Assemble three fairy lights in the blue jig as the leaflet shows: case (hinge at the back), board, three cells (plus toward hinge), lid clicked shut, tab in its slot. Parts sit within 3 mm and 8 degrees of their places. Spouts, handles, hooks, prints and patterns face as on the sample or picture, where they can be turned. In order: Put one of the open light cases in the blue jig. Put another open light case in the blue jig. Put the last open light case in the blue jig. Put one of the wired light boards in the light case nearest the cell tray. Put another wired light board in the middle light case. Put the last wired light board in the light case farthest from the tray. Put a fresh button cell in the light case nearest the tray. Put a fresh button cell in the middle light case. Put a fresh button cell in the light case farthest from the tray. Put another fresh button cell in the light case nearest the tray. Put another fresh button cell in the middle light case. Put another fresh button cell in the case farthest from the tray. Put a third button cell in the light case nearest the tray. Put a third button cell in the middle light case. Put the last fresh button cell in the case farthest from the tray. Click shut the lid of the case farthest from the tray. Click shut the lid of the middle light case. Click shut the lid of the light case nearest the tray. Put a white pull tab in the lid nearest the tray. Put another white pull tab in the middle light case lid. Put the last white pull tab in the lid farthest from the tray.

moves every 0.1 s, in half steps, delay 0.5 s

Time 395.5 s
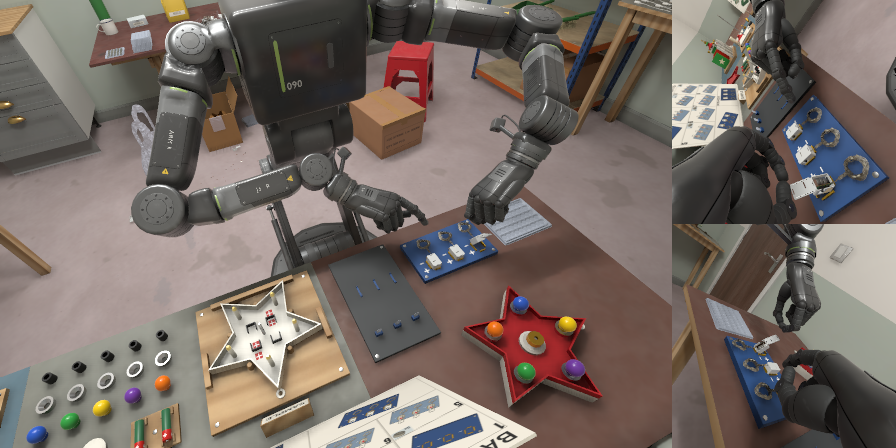C547 R521644377538591485585459468000t533578594i528610621m505540564r490538559l478537554e406611366 L568637372511596475593499538000t518460604i520448606m507456565r490458558l478459553e605578464

Lt500500501i500500502
Lt501511512i496489513m500500502r499500500
Lt496531520i495468521m499501506r500502502l500501501
Lt497548517i496448514m499501509r500502506l501502503
Lt497541508i496458504m499500508r500503508l501501505
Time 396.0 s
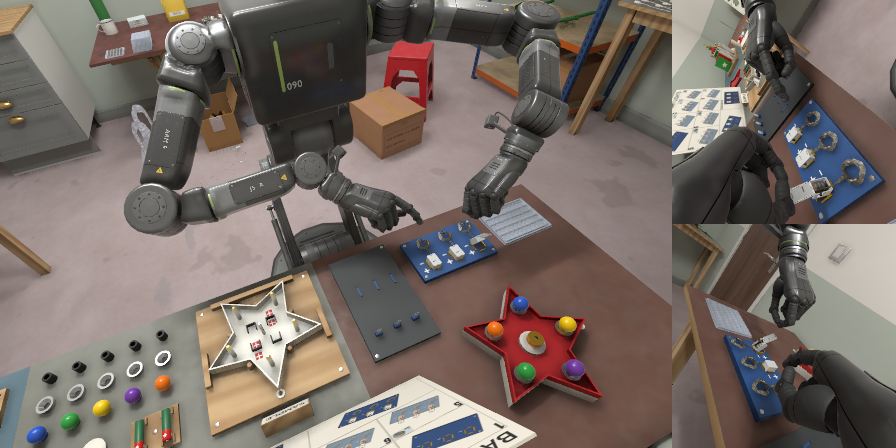C547 R519643377538591486585459468000t533578594i528610621m505540564r490538559l478537554e404610366 L567636374512595471593500538000t518459604i520449606m507456563r490457556l478458551e606578467

Lt500527499i498478497m500500506r500501508l501501505
Li499492497m500500504l500501504
Lr500499503l500500502
Li500498499r500500502l500500502
hold
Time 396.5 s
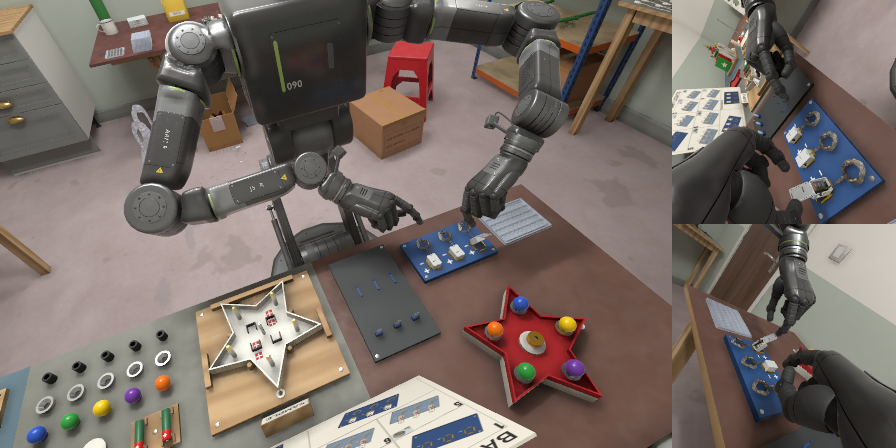C547 R519643377538591485585459468000t533578594i528610621m505540564r490538559l478537554e404610366 L567636374512595471593500538034t515487623i518418627m506457567r490459557l478459551e606578467

L498498501t499492502i499510503l501501502
L498502504496500498500t499486502i499516503
L495508508493500497500t500483502i500518502
L493518511487500494500t500488500i500512500l500500501
L491526515481500493500t500490500i500509500
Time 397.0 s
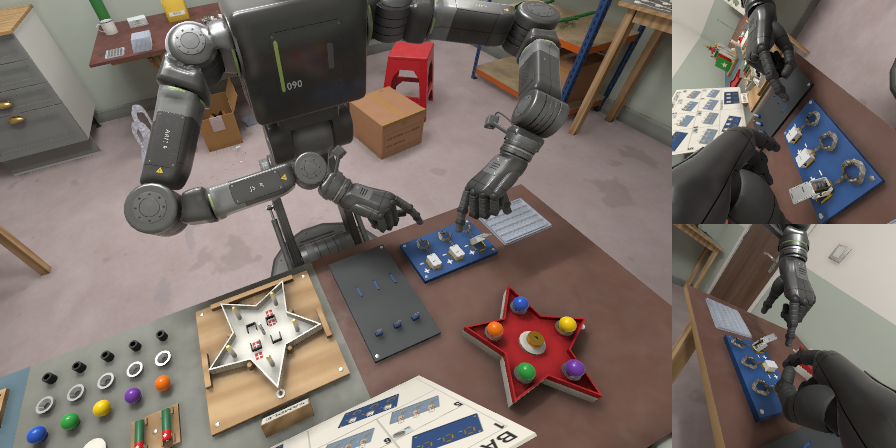C547 R519643377538591485585459468000t533578594i528610621m505540564r490538559l478537554e404610366 L567636374512595471593500538073t515513623i516393623m506457574r490460566l478460558e606578467

L490530518480500491500t500490500i500511500
L492528517480500491500t500488500i500511500
L492522514484500493500t500490500i500511500
L494514509491500496500t500491500i500506500
L495504503494500499500t500491500i500506500
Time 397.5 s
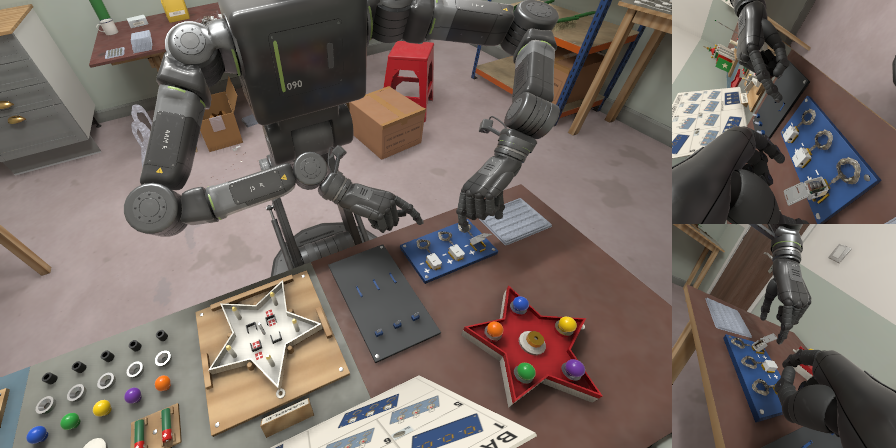C547 R519643377538591486585459468000t533578594i528610621m505540564r490538559l478537554e404610366 L566639375515592465593500538046t515496625i515413626m506457574r490460566l479461559e606578469

Lt500497499i500507499r500500499
L498498501t501483496i502522494m500500498r500500497l500500498
Lt500499500i500502500m500499500r500500499l501500500
Lt501489498i501508498m500500499r500500499l500500499
Lt500506502i499489503m500500501r500500502l500500501
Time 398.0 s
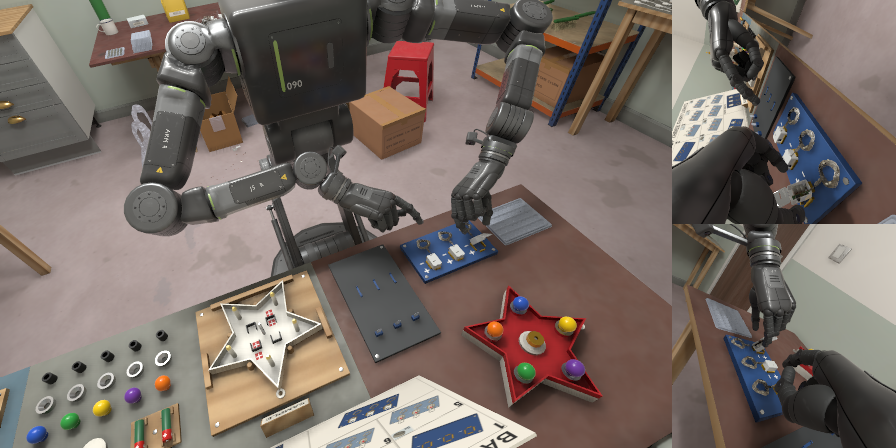C547 R519643377538591485585459468000t533578594i528610621m505540564r490538559l478537554e404610366 L565645378519586452593500538024t515481625i515427626m506457574r490460566l479461560e606580476

Lt500504501i499493501m500500501r500500501
hold
hold
hold
hold
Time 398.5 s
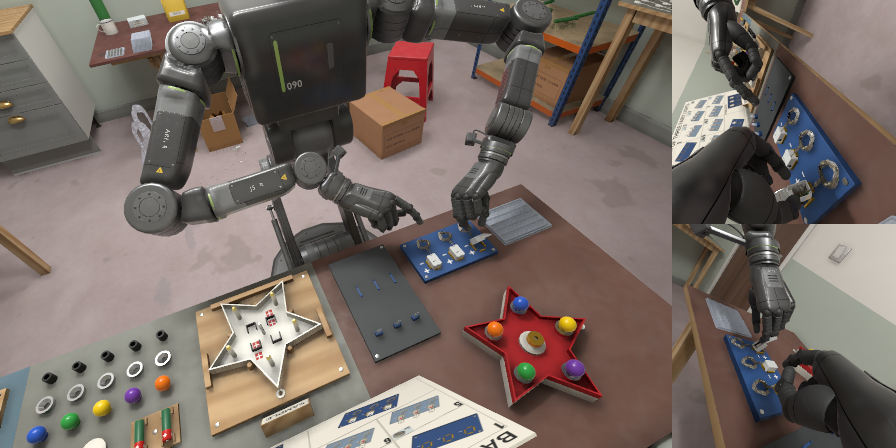C547 R519643377538591485585459468000t533578594i528610621m505540564r490538559l478537554e404610366 L565645378519585452593500538007t515470623i516439624m506456573r490460565l479461559e606580477

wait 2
L499502498
L500508496
L500514493499500498500
L501518490
L502518489
L504514491e500502488
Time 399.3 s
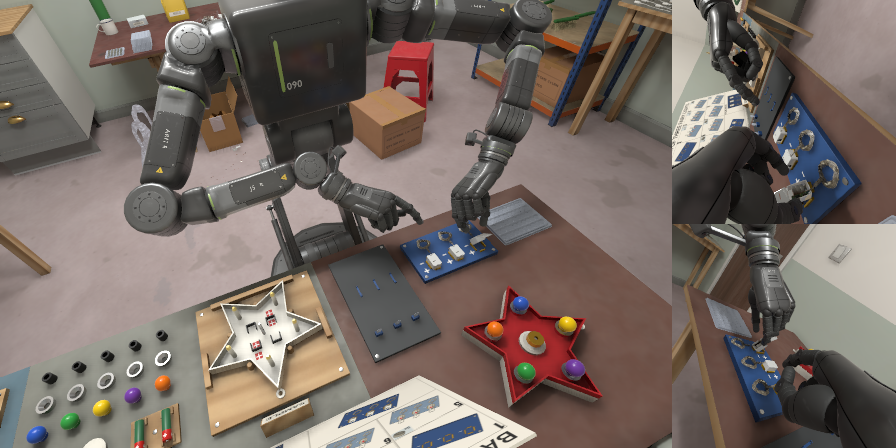C547 R519643377538591485585459468000t533578594i528610621m505540564r490538559l478537554e404610366 L565645378519585452593500538017t515476624i515431625m506456574r490460566l479461560e606580477

L501508494497500499500
L500504496
hold
hold
hold
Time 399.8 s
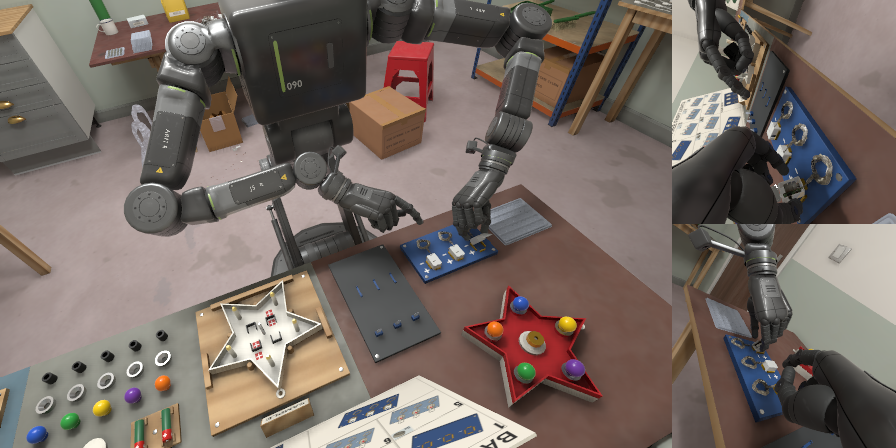C547 R519643377538591485585459468000t533578594i528610621m505540564r490538559l478537554e404610366 L566649376520585452593500538017t515476624i515431625m506456574r490460566l479461560e605582474

Lt500494500i500504500
hold
Lt500494500i500504500
Lt500495500i500505500
Lt500495500
Lt500498500i500505500
Lt500497499i500503499
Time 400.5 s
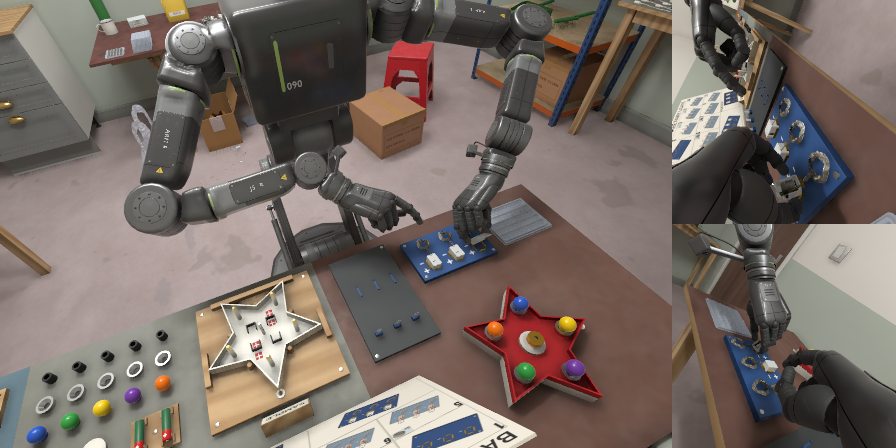C547 R519643377538591485585459468000t533578594i528610621m505540564r490538559l478537554e404610366 L566651375520585451593500538016t515475625i515432625m506456574r490460566l479461560e605582473

Lt501493497i501507497m500500497r500500498l500500498
L497498499503500501500t501492497r500500497l501500497
L497496499506500501500t501491498i501508498m500500497
L501494497508500502500i501507499m500500497r500500497l501499497
L501494494513500506500m500500497r500500497
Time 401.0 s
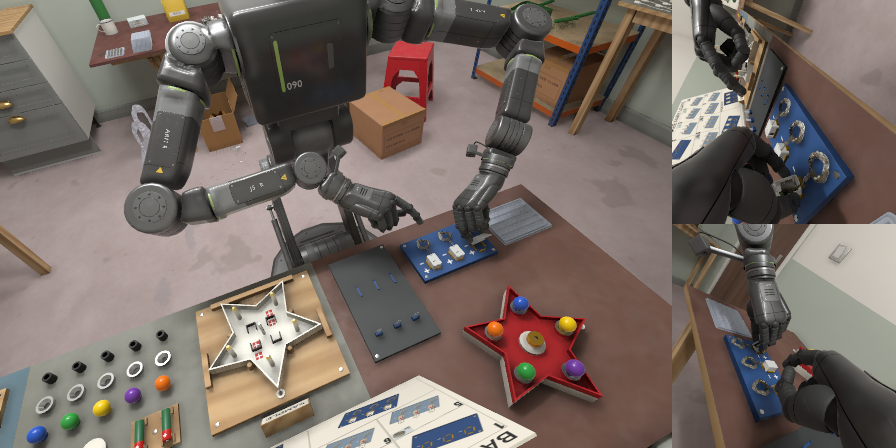C547 R519643377538591485585459468000t533578594i528610621m505540564r490538559l478537554e404610366 L567651375520585451593500538007t515469625i515436626m506456574r490460566l479461560e605582473

L502492492520500509500i501508498m500500497l500500498
L502490492527500509500m500500497r500500497l500500498
L502492492531500511500
L501492490535500514500t500492498m500500497r500499498l500499498
L501494490536500515500
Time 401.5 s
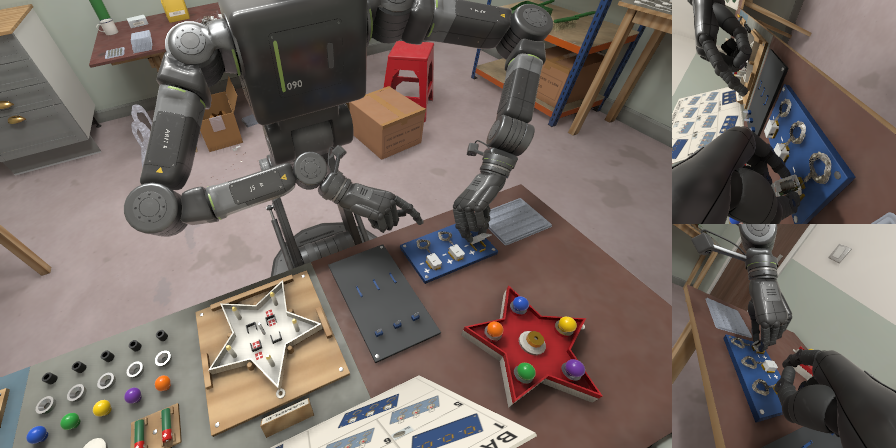C547 R519643377538591485585459468000t533578594i528610621m505540564r490538559l478537554e404610366 L566651375519587454593500538006t515468624i515437625m506456571r490460563l479461556e605582472

L501494490535500514500
L502496492537500514500m500500499r499499499l500499499
L502496492536500513500e483500440
L502498492536500513500
L502498492535500514500
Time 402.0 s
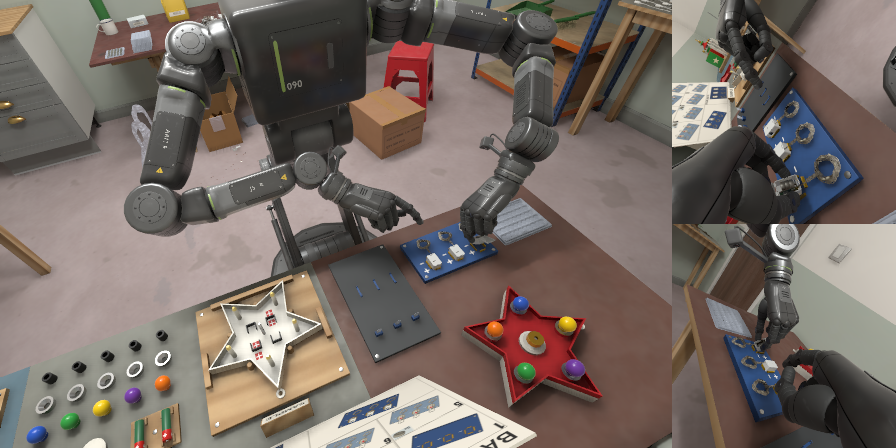C547 R519643377538591485585459468000t533578594i528610621m505540564r490538559l478537554e404610366 L567650373510597477593500537006t515468625i515437626m506456567r491460559l479460553e604583463

L502500492536500515500
L502500492537500514500
L500502493534500512500
R498498501 L500502496531500511500
L501500497524500508500
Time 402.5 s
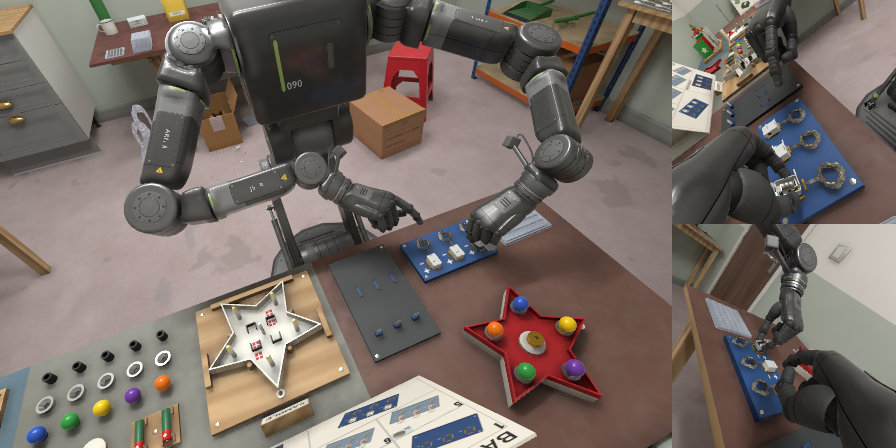C547 R519643377538591485585459468000t533578594i528610621m505540564r490538559l478537554e404610366 L568649372496599510593500537006t515468625i515437626m506456565r490459558l478459552e600584447

L499500498518500505500
hold
L498498501503500501500
hold
hold
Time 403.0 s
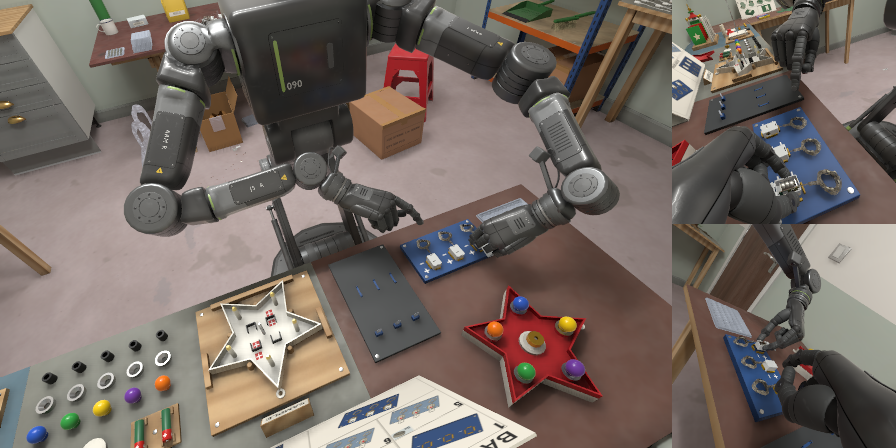C547 R519643377538591485585459468000t533578594i528610621m505540564r490538559l478537554e404610366 L568650371483590540593500537006t515468625i515437626m506456565r490459558l478459552e591587431

L500502500499498503500
L501504502500496504500
L499508503
L499508503499498503500
L498506501
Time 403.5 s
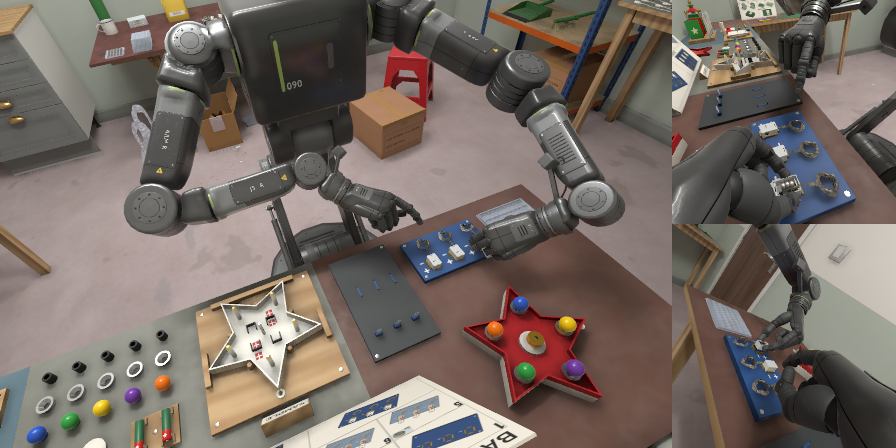C547 R519643377538591485585459468000t533578594i528610621m505540564r490538559l478537554e404610366 L568650371481586547593500537006t515468625i515437626m506456565r490459558l478459552e587588426

L498502501
hold
hold
Lt501494498i501506498r500499500
Lt500498500i500502500
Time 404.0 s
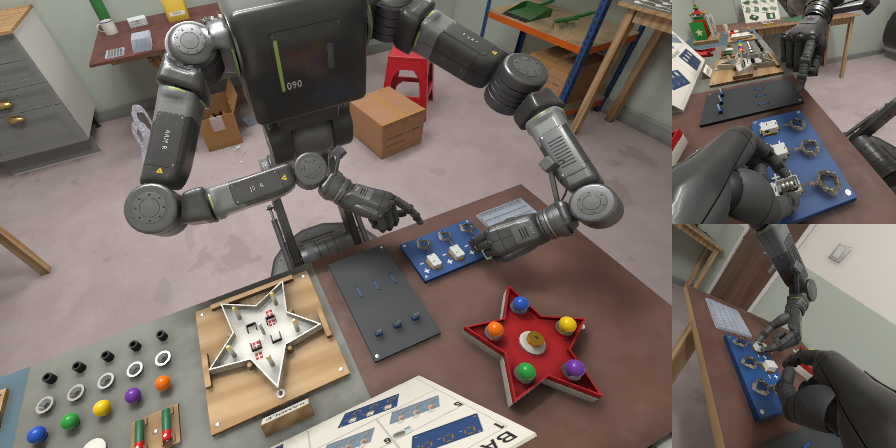C547 R519643377538591486585459468000t533578594i528610621m505540564r490538559l478537554e404610366 L568651371477585547592503539006t515468625i515437626m506456565r490459558l478459552e587590426

Lt500501500i500499500r500501500
Lt500501500i500499500r500501500
Lt500502500i500498500
Lt500503500i500498500
Lt500506500i500495500m500500502r500500501l500501501
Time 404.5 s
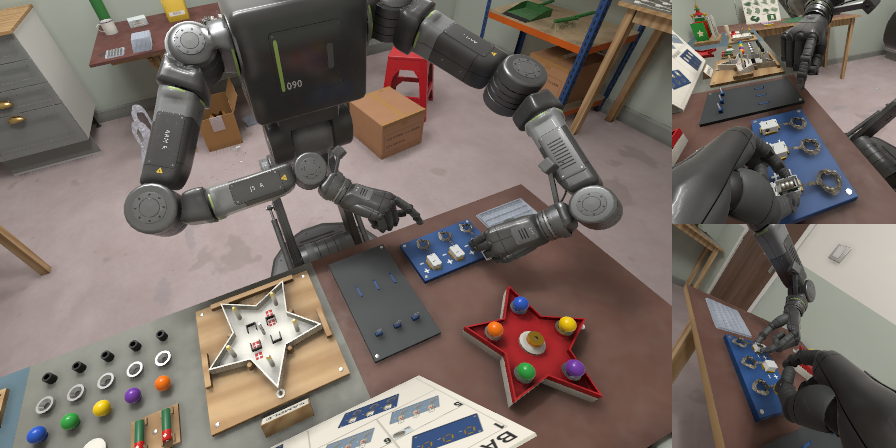C547 R519643377538591486585459468000t533578594i528610621m505540564r490538559l478537554e404610366 L568652371477585547592503540007t515468624i515437625m506456565r490458557l478459552e586590426

L498498501t500506500m500499504r500500503l501502503
Lm500500504
Lm500500504r500500503l501501506
hold
Lm500500502r500500502
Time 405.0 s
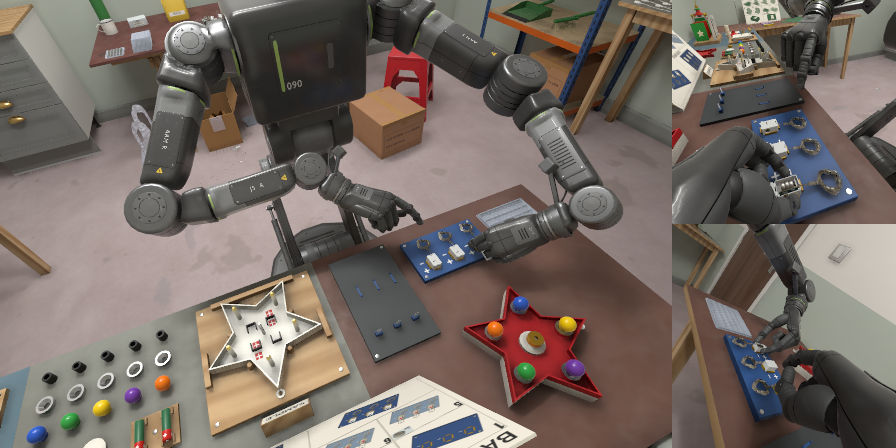C547 R519643377538591486585459468000t533578594i528610621m505540564r490538559l478537554e404610366 L568652371477585547592503540011t515471625i515434626m506456565r490459558l478459552e586590426

Lm500500502r500500502l500500502
L500494500m500500502r500500502
L501490497m500500502r500500502
L501486494499500498500m500500502r500500502
L500482493495500496500r500500502
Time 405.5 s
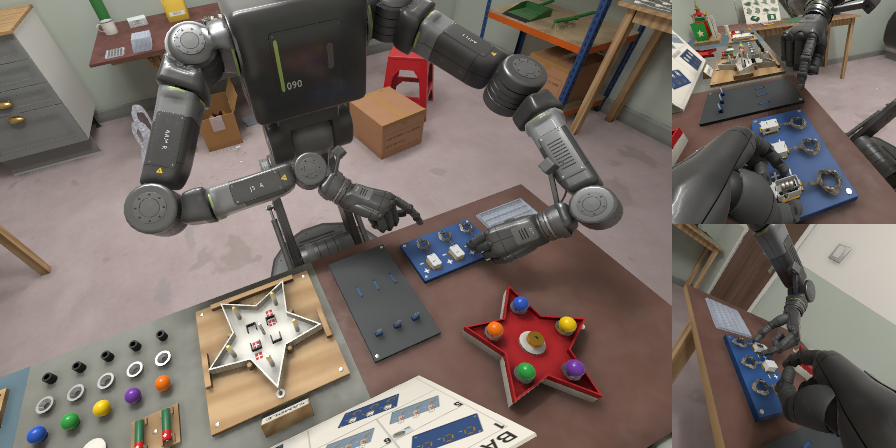C547 R519643377538591486585459468000t533578594i528610621m505540564r490538559l478537554e404610366 L568652371477585547592503540018t514476625i515430626m506456570r490459562l479461558e586590426

L502480492487500494500m500500502e519480512
L502482492480500491500
L500482493474502488500
L498484494469502484500
L499484491466500484500
L499486491463500483500
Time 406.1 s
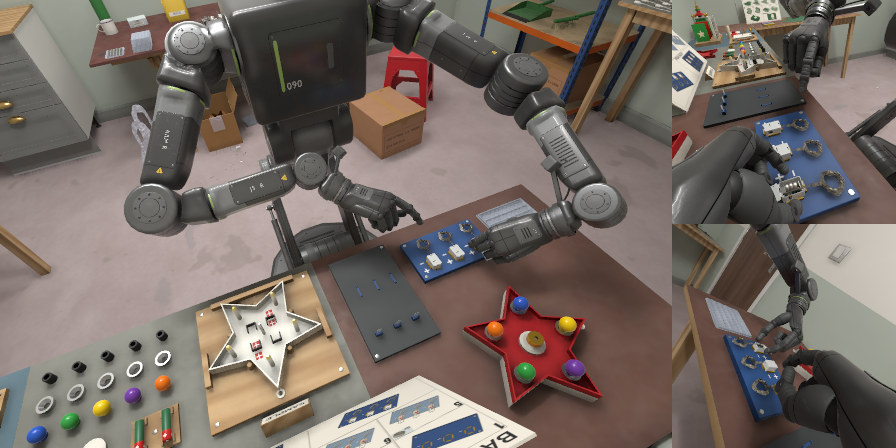C547 R519643377538591486585459468000t533578594i528610621m505540564r490538559l478537554e404610366 L569650370478586546592502540018t514476625i515430626m507456573r490459565l479461560e587589426

L498488494467502485500
L497490495473502487500
L498492497479500489500
L499494498487500494500
hold
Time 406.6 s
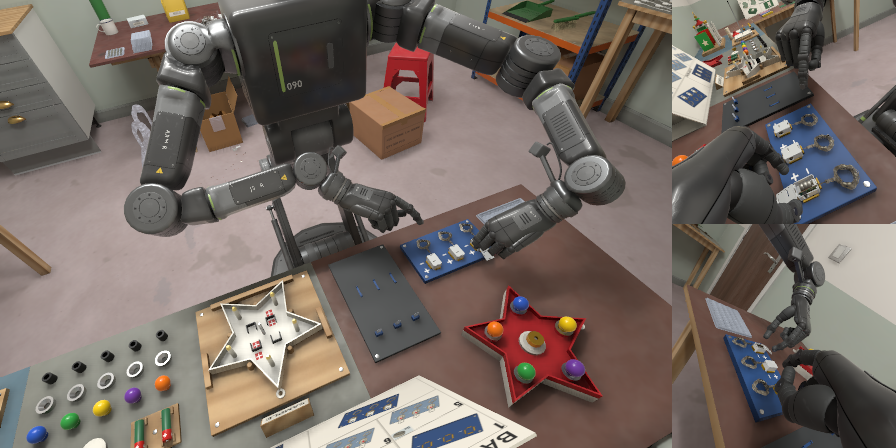C547 R519643377538591486585459468000t533578594i528610621m505540564r490538559l478537554e404610366 L570646366489597523592501538018t514476625i515430626m507456574r490459566l479461560e595584436

L498498501497500499500
hold
hold
hold
Lt500504501i499495501
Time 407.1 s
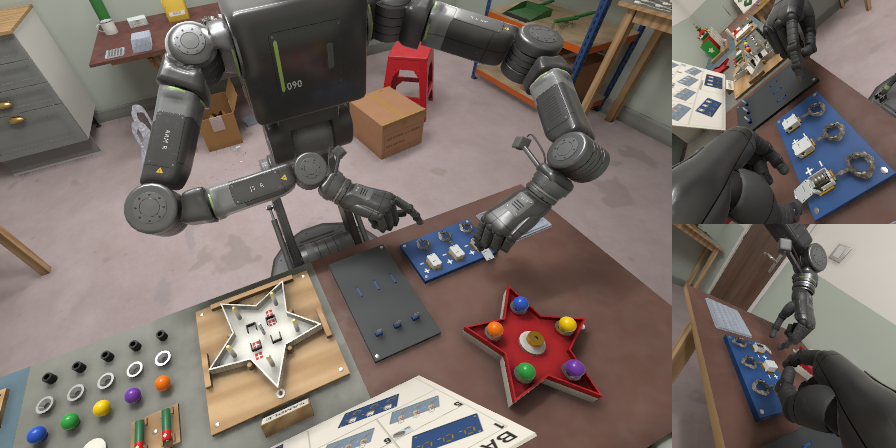C547 R519643377538591486585459468000t533578594i528610621m505540564r490538559l478537554e404610366 L570645364500600502593499537018t514476625i515430626m507456574r490459566l479461560e600582445

Lt500514502i499483502
Lt500527500i499473500
Lt501531498i501471497
Lt501523496
hold
Lt500505499i500497499
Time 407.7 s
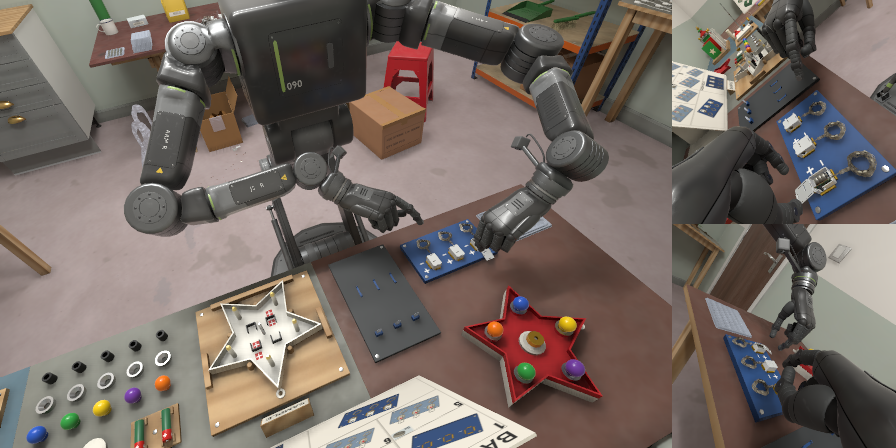C547 R519643377538591485585459468000t533578594i528610621m505540564r490538559l478537554e404610366 L570645364500600500593500537019t514477625i515429626m507456574r490459566l479461560e600583445

hold
hold
hold
R512502500 L497500499t500491501i500504501
R529506501 L499504498t500486502i500509502
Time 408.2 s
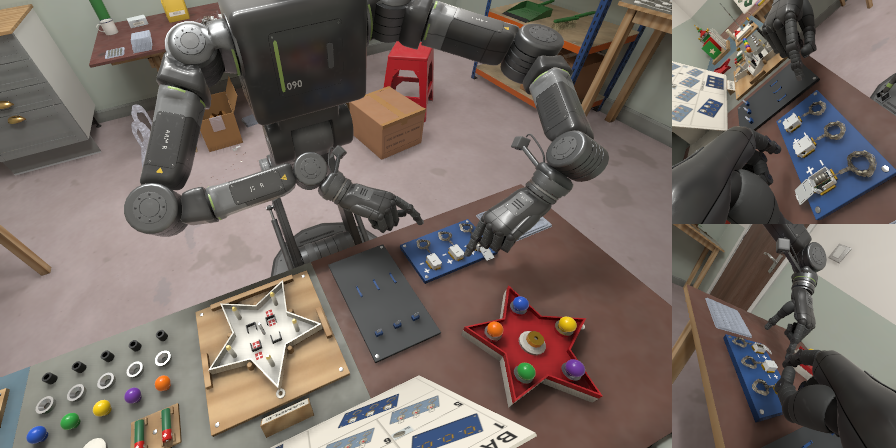C547 R519643377538591486585459468000t533578594i528610621m505540564r490538559l478537554e404610366 L570645364500600500593500537068t515509624i515396624m507456574r490459566l479461560e600583445

R556512503499502498500 L500510496t500485499i500511501e497498492
R579518502 L501512494t500488494i500513497
R595522501500504500500e597520507 L503516493t500488488i500511493
R595522501500504500500e597516512 L503518493t501489484i500512486
R578522503500504500500e579514516 L502516492t501490488i501511485
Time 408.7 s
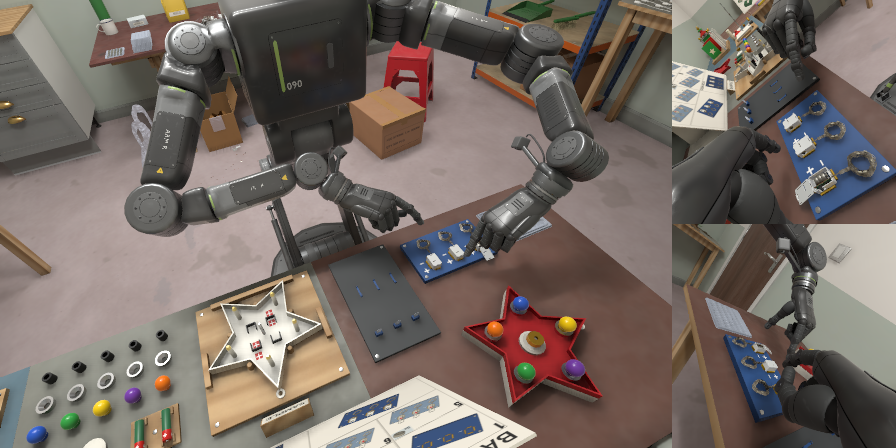C547 R520644377538591485585459468000t533578594i528610621m505540564r490538559l478537554e405610366 L570645364500600500593500537070t515511623i515396624m507456574r490459566l479461560e600583445

R556520503e557512519 L500514493t501488493i501510490
R529516501e529508512 L500510496i502510495
R508510502 L499506498t500499499i500501498m500500499
R498504501 L497500499t500501499i500502499m500501500
Lt500499500i500503500
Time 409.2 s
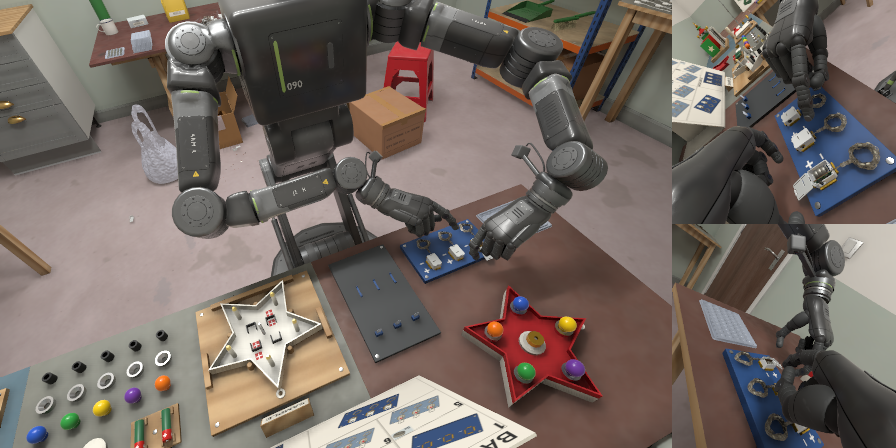C547 R541649377538591485585459466000t533578594i528610621m505540564r490538559l478537554e426615368 L571649362500600500593500537037t516488614i515416618m507456574r490459566l479461560e598584443

R498498501
L498498501t500497500
Lm500500499
Lm500499500
Li500502500m500499499
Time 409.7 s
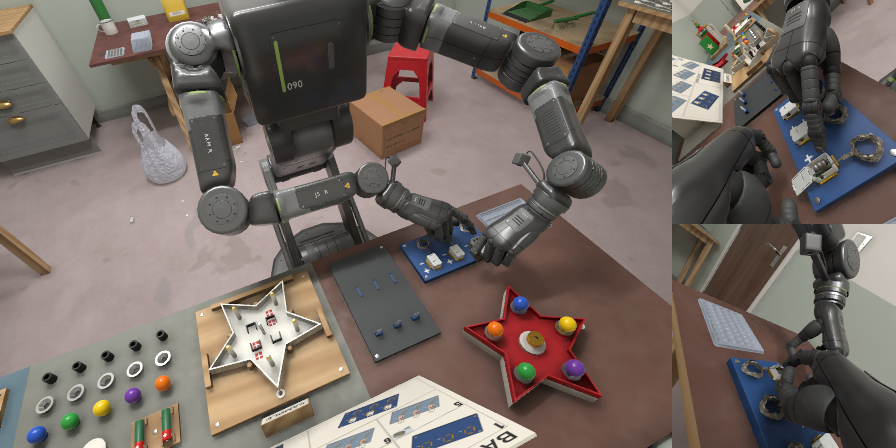C547 R550653377537591484584459465000t533578594i528610621m505540564r490538559l478537554e434617371 L572652361500600500593500537023t516479607i517426607m507456574r490459566l479461560e597585441

Li500499500m500500501
Li500499500
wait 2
R499500498 L498502501
R502504496 L498508501
R507510496 L497516502
R508514495 L497520502
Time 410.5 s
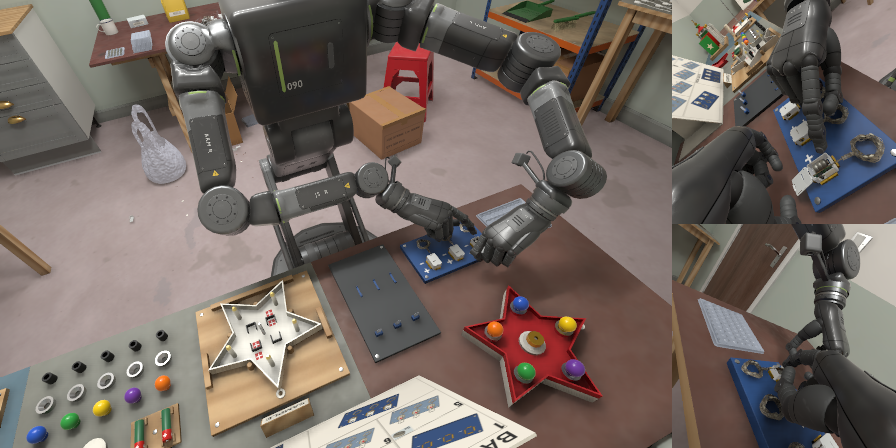C547 R550653377538591484584459465000t533578594i528610621m505540564r490538559l478537554e434617371 L572652361500600500593500537017t516476606i517430607m507457575r490459566l479461560e597585441

R507512496 L498522501
R504510495 L497520499500500500500
R501506497 L498514501
R499504498 L498510501
L498504501
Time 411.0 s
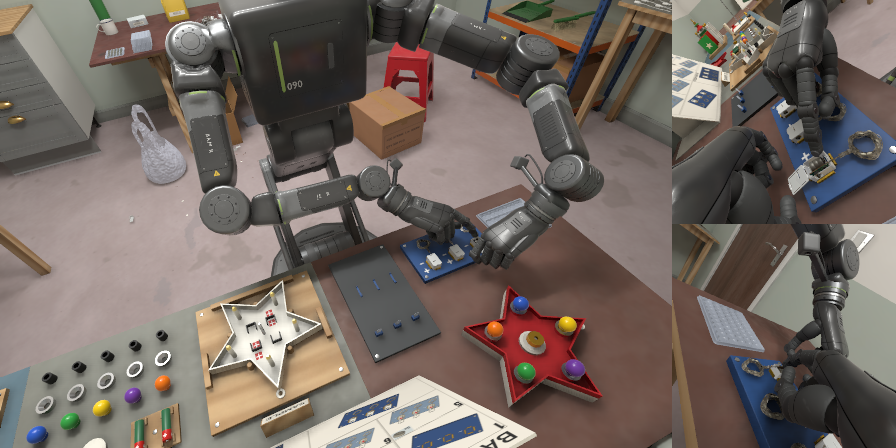C547 R551655376538591484584459465000t533578594i528610621m505540564r490538559l478537554e435618371 L571655361500600500593500537017t516476606i517430607m507457575r490459566l479461560e597586441

Ri500499501 L498502501
hold
hold
hold
Lt501499500i500501500
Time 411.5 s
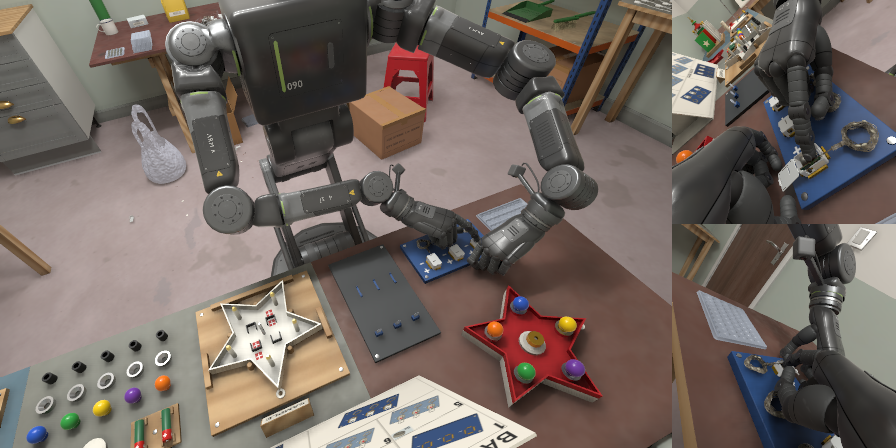C547 R552658375538591484584459465000t533578594i529610621m505540564r490538559l478537554e436619372 L572660361500600500593500537017t516476606i517430607m507457575r490459566l479461560e596589440

Lt501495500i500505500
Ri500498501
Li501505500
Li500505500
Lt500499500i501505500
Ri500499500 Lt500498500i500505500
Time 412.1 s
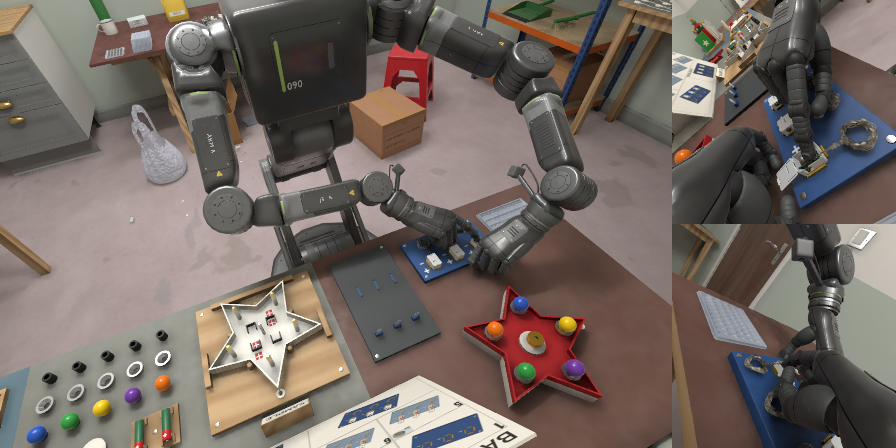C547 R552658375538591484584459465000t533578594i529611621m505540564r490538559l478537554e436619372 L572660361500600500593500537017t517475606i517431607m507457575r490459566l479461560e596589440

Ri500498500 Lt500497500i501505500
Lt500496500i500505500
Lt500496500i500505500
Ri499497501 Lt500496500i500505500
Lt500497500i501505500
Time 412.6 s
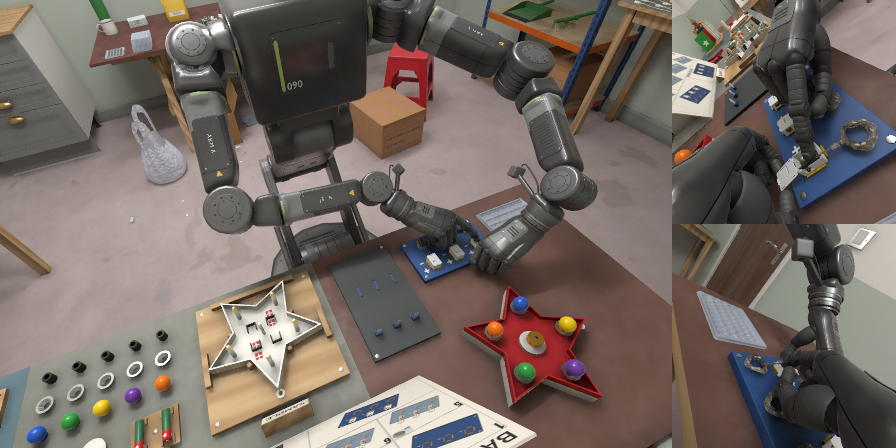C547 R552658375538591484584459465000t533578594i529611621m505540564r490538559l478537554e436619372 L572660361500600500593500537008t517471606i518439608m507457575r490459566l479461560e595589440

Lt500497500
Lt500497500
Lt500496500
Lt500496500i500501500
Lt500495500
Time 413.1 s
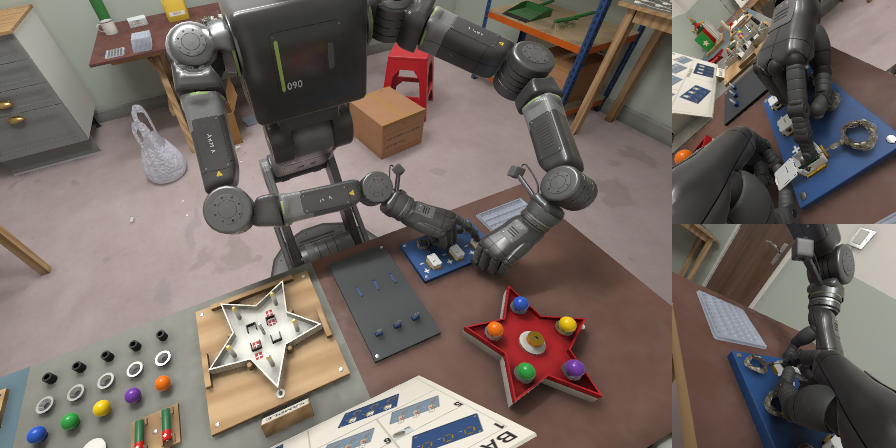C547 R552658375538591484584459465000t533578594i529610621m505540564r490538559l478537554e436619372 L572660361500600500593500537000t517465607i519446608m507457575r490459566l479461560e596589440

Lt500499499i500501499m500500499
Lt500498498i500503498m500500498r500500499l500500498
Ri500497502 Lt500498498m500500497r500500497l500500497
L497496499m500500497
L497494499m500500497r500500497l501499498
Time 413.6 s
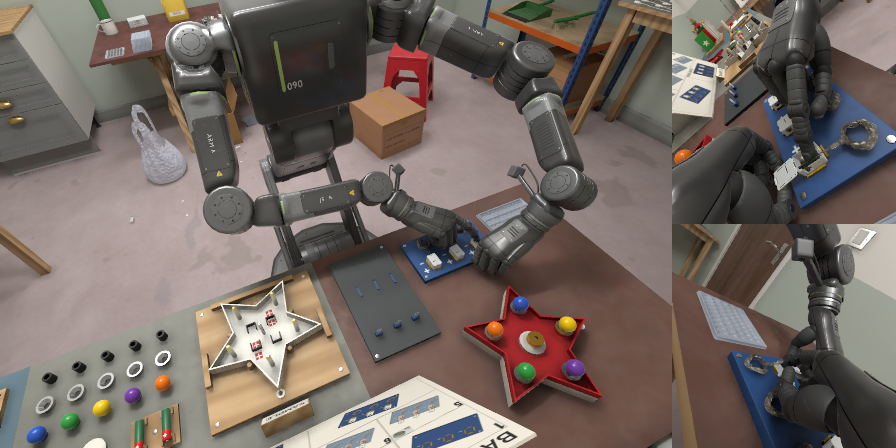C547 R552658375538591484584459465000t533578594i529610621m505540564r490538559l478537554e436619372 L572660361500600500593500537000t517461607i519448608m507457575r490459566l479461560e596589440

Ri499498501 L497490499m500500497r500499498l501499498
Ri499497501 L499488498r500499498
L499484498m500500498l500500499
L498482501
Ri500499500 L497480502
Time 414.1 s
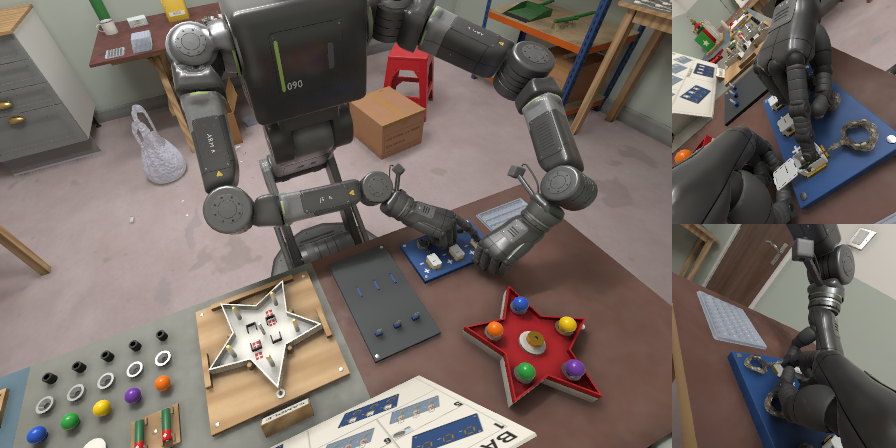C547 R552658375538591484584459465000t533578594i529610622m505540564r490538559l478537554e436619372 L572660361500600500593500537000t517460606i519449608m507457572r490459563l478461557e595589440

L498480504
Ri500498500 L497480507
L496482509
Ri499497501 L494484509
L494488506
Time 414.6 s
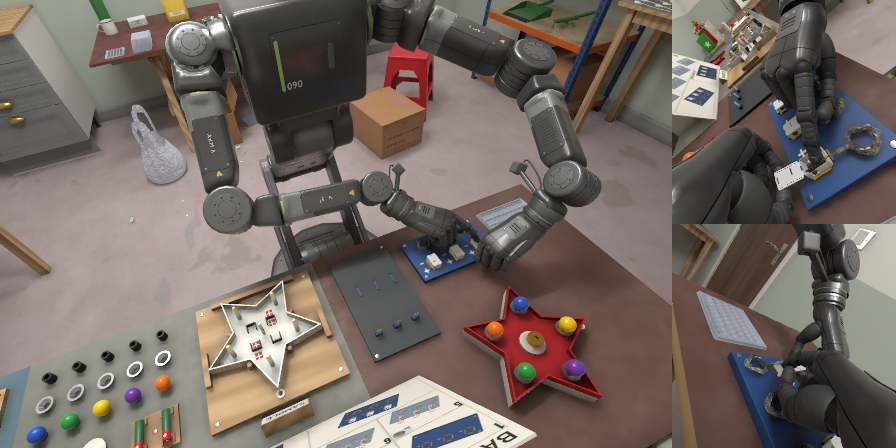C547 R552658375538591484584459465000t533578594i529610622m505540564r490538559l478537554e436619372 L572657360500600500593500537000t517460606i519449608m507457568r490459561l479460555e596588440

hold
hold
Ri500497501 L498496504t501498499
L495494508
L494494513i501502499
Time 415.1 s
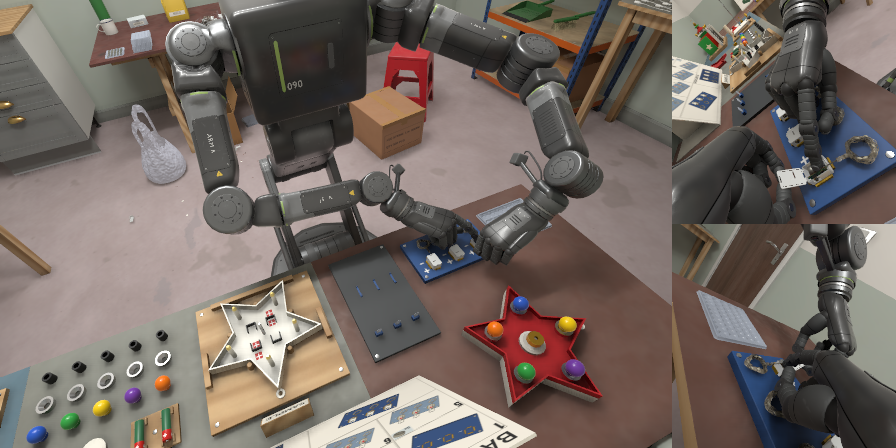C547 R552658375538591484584459465000t533578594i529610621m505540564r490538559l478537554e436619372 L571653362500600500593500537000t517460606i519449608m507457568r490459561l479460555e598586442

L491496515
L491498515t501490494i502509494e506492510
L492498514t503481487i504517487m500499499r500500499l500500499
L495498510t504476482i505521482m500499498r500499497l500499498
R497498502 L495500508m500500497
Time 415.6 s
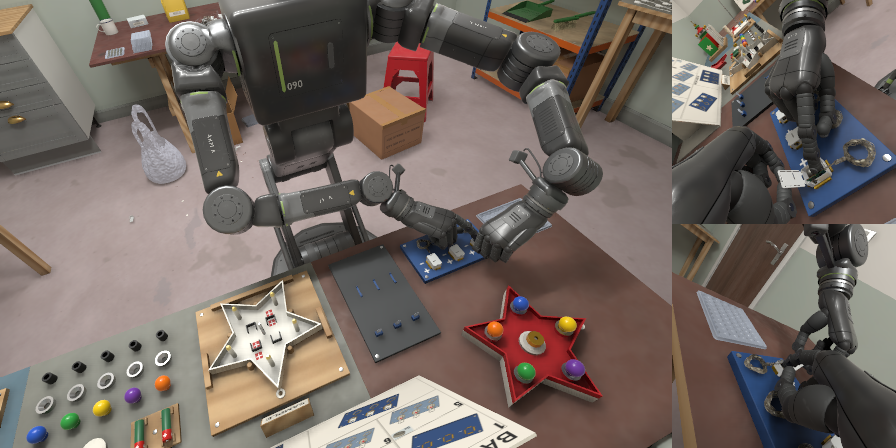C547 R552658375538591484584459465000t533578594i529610621m505540564r490538559l478537554e436619372 L571652363500600500593500537000t517460606i519449608m507457568r490459561l479460555e598586443

R495496503 Lm500500497r500499497l500499498
R492492505 L497498502m500500497l500499498
R484486512 L498498504t504479484i505518484m500500497r499499497l500499498
R474482519 L496498505t503484488i504514488m500500497l500499498
R465476527i500502500 L495496508t502488491i503511492r500499498l500499498
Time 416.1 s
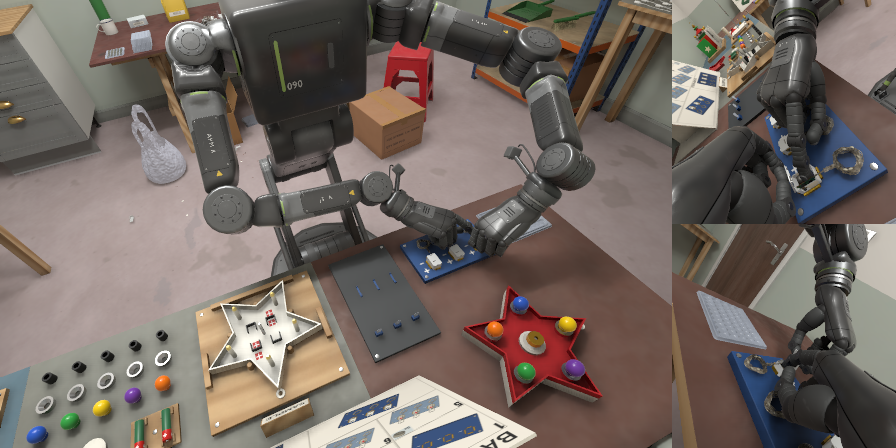C547 R552658375538591484584459465000t533578594i529610621m505540564r490538559l478537554e436619372 L569652366500600500593500537000t517459606i519450607m507456567r490458560l478460554e600584446

R458472531e472500494 L494498509t502493494i502507495m500499497r500499498l500499498
R462472529i500502499e475498494 L495498510t501498497i501502498r500499498
R467478523e481498496 L495498510t500501499i500499500m500498499
R481486514e490498499 L495498510m500500503r500501502l501501502
Re497498499 L493500511i500499500m500501505r500502504l501502504
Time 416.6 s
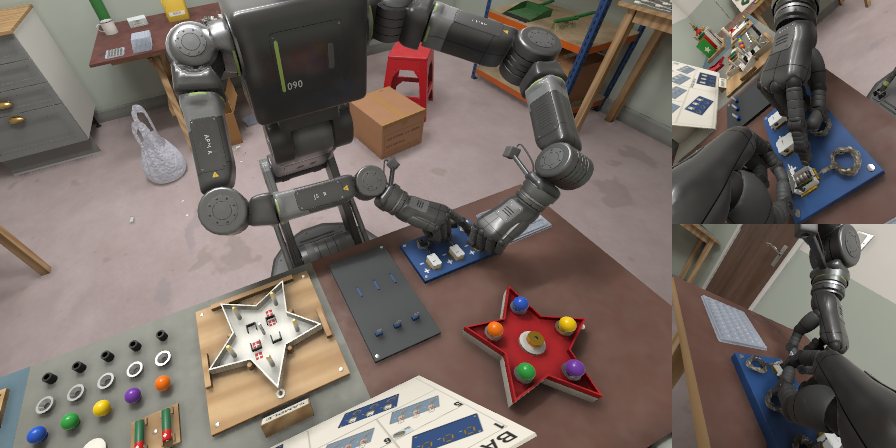C547 R548655378538591484584459465000t533578594i528607622m505540564r490538559l478537554e433619372 L569652367500600500593500537000t517459606i519450607m507456562r490457556l478458551e600585447

L492500514m499502506r500502505l501502504
L492504514t501491494i502508494m499501505r500501504l501502503
L495506510t503482488i504515488m500500502r500500502
L496506505t504480486i505517486m500499498r500499498l500499499
L497506502t503485490i504513491m500500497l500499498
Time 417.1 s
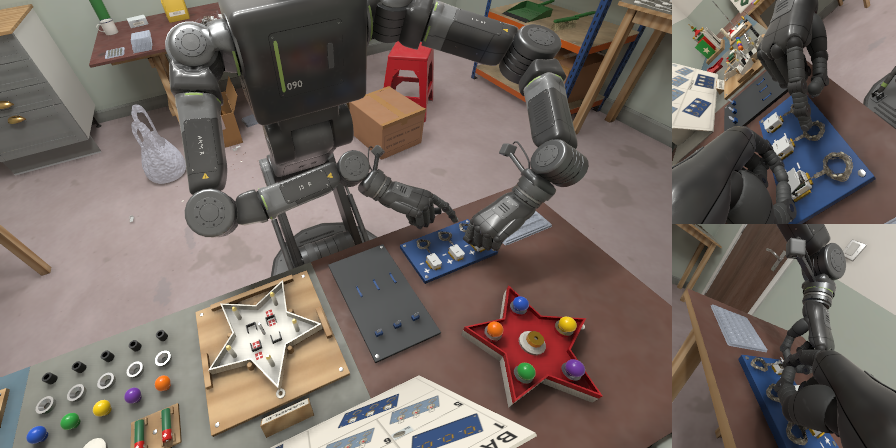C547 R540650384538591484584459465000t533578594i529610621m505540564r490538559l478537554e427619371 L568652370500600500593500537000t517461605i519448607m507455562r490457555l478457550e601584449

L497508502t502490493i503509494m500500497
L498512501t501494496i502505497m500500497r500499498l500499498
L499514503t500499499i501500500r500499498l500499498
L498518504t500502501i500498502m500499498r500499498
L499518506t501497500i499501501m500500502r500500501l501501501
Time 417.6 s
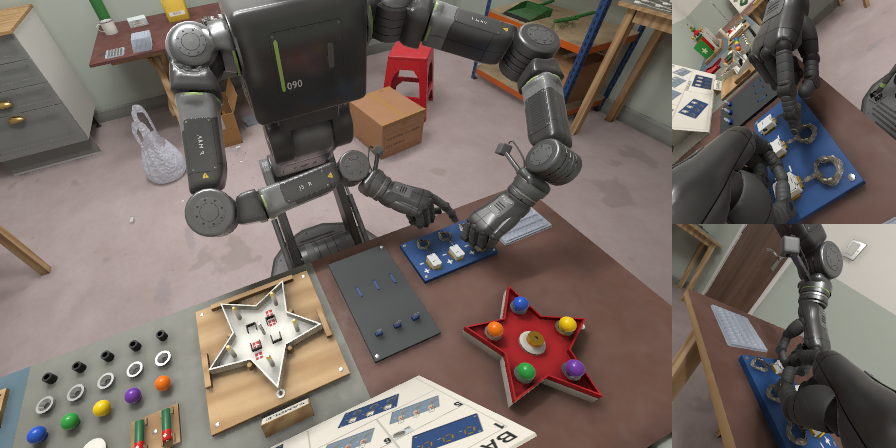C547 R540650384538591484584459465000t533578594i529610621m505540564r490538559l478537554e427619371 L567654372500600500593500537000t517459604i520449606m506456565r490458558l478459553e601585451

L498516504t502488494i501510495m500500504r500501503l501501502
Lt504479487i503517488m500500503r500501502
L499508503t504478486i503518487m500499500
L500500500r499499499l500500499
L501492497t505478486i505519486m500500498r499499498
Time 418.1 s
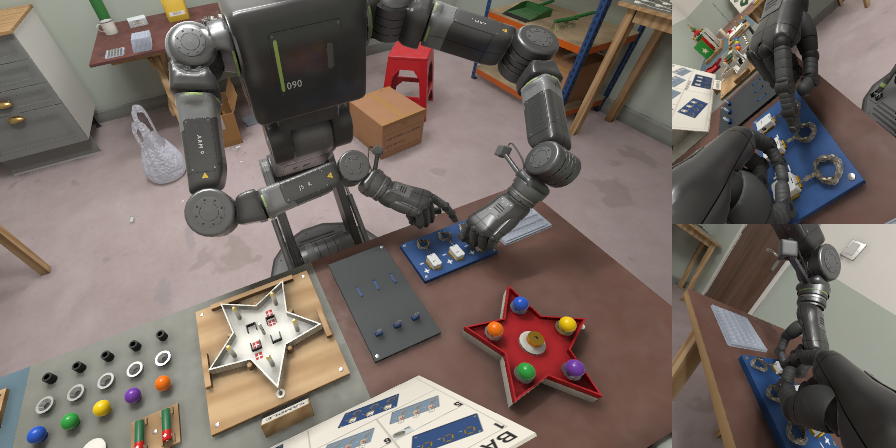C547 R540650384538591484584459465000t533578594i529610621m505540564r490538559l478537554e427619371 L567655372500600500593500537000t517460603i521450604m506455562r490457555l478458550e601585451

L502482492t505478485i505520485
L507474477r500500499
L510472468l500499500
L510478470t505477483i505521483
L507484477
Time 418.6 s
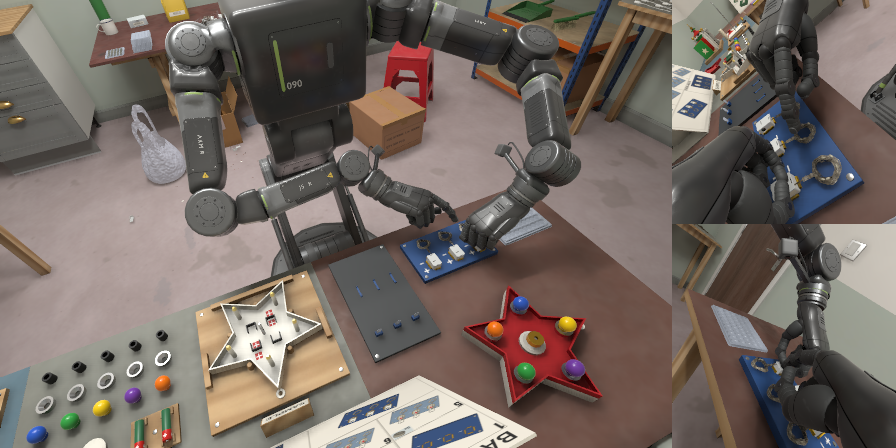C547 R541650384538591484584459465000t533578594i529610621m505540564r490538559l478537554e427619371 L567654372500600500593500537000t516459604i520449606m506455564r490457557l478459552e601585451

L502490489t505480485i505519485m500499499r500499499l500500499
Lt504485489i504514489m500499497r500499498l500499498
Lt503490493i503510493
L498498501t502494495i501506495r500499498l500499498
Lt501498497i501502498m500499498r500499498
